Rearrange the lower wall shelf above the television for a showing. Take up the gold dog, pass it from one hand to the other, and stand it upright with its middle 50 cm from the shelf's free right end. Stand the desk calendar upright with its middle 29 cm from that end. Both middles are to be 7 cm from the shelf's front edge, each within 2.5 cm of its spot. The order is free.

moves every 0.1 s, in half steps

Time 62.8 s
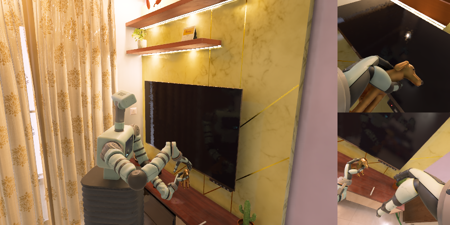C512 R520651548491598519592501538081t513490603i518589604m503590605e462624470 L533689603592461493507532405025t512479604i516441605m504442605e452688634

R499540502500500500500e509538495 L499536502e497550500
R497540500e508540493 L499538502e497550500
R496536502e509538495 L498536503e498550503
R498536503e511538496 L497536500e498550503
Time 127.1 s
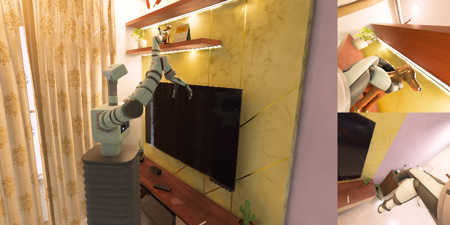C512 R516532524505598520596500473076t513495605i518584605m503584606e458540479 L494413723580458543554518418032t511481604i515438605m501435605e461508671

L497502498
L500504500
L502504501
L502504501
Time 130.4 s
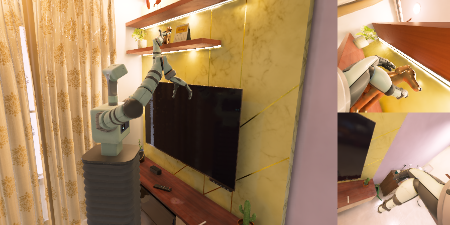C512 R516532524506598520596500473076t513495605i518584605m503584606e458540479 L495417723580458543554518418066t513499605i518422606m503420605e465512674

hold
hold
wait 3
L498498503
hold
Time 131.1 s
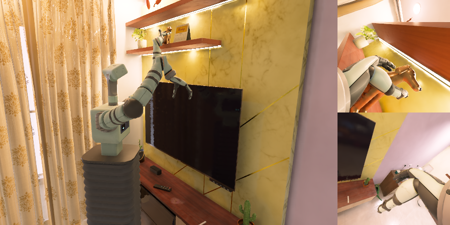C512 R516532524506598520596500473076t513495605i518584605m503584606e458540479 L495417723580458543554518418065t512499605i518422606m503422605e465512674

hold
L494496498
L489498494
L482498491
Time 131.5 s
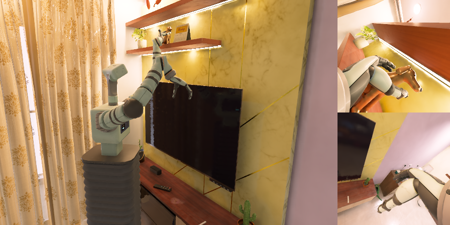C512 R516532524506598520596500473076t513495605i518584605m503584606e458540479 L494417723580458543554518418065t512499605i518422606m503422605e465512674

L473498486
L462498480
L450498473
L440496466
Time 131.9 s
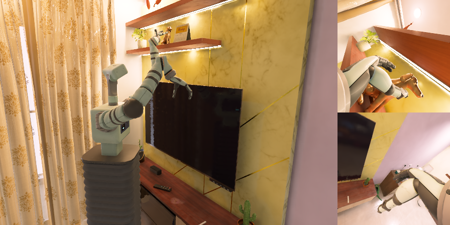C512 R516532524505598520596500473076t513495605i518584605m503584606e458540479 L485417718580458543554518418065t512499605i518422606m503422605e466514674

L434496461
L430498457
L434498458
L443496465
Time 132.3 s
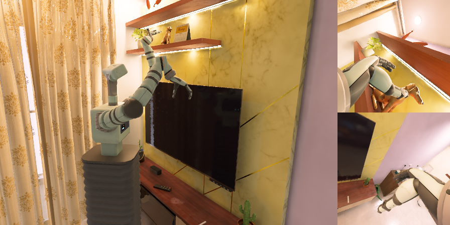C512 R515532524506598520596500473076t513495605i518584605m503584606e458540479 L471417709580458543554518418065t513499605i518422606m503422605e466513672

L457496476
L473498486
L487498494
hold
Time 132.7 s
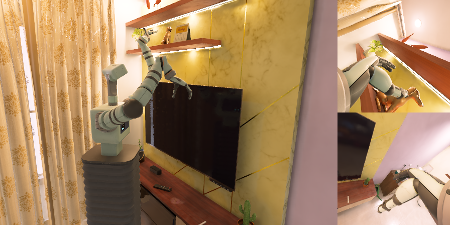C512 R516532524506598520596500473076t513495605i518584605m503584606e458540479 L467417706580458543554518418065t513499605i518422606m503422605e465511670

L497498500
hold
hold
hold
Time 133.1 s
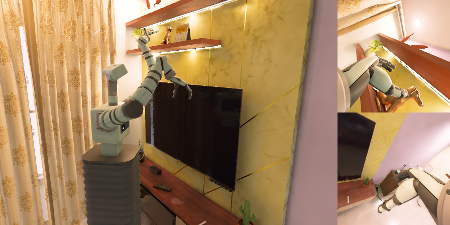C512 R516532524506598520596500473076t513495605i518584605m503584606e458540479 L467417706580458543554518418065t513499605i518422606m503422605e465511670

hold
hold
hold
hold
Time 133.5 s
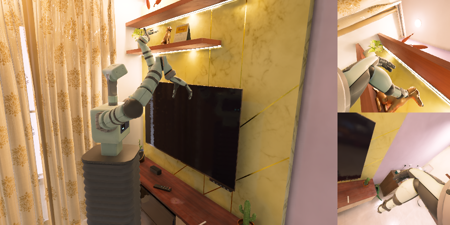C512 R516532524506598520596500473076t513495605i518584605m503584606e458540479 L467417706580458543554518418065t513499605i518422606m503422605e465511670

done
